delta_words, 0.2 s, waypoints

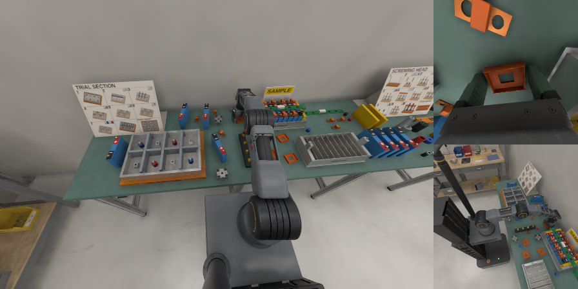R 153 704 692, 0 100 1, 93 -1 37, 77. Base. Head -5 56. Camera 718, 0 83 56, 100 0 0

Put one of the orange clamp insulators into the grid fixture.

R right 0 tipaway 0 close 40 B500500500 E500499
